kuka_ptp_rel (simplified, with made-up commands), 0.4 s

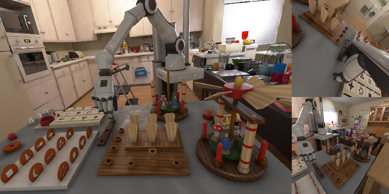R joints 62 41 94 33 38 -91, 436 -515 36, -12 5 -99, 96 -25 -13, 47, tips 22 19 177, 21 113 178, 9 62 106, -14 57 94, -31 55 85. Torso joints 540. Base. Camera 1154 -481 371, -92 19 -35, 23 97 -8

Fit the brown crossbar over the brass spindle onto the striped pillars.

PTP_REL {A1 2.02, A2 -2.53, A3 4.71, A4 2.72, A5 -0.69, A6 -4.52}
GRIP(46.3)
SET_index({index_x 1.0, index_y 0.5, index_z 0.0})
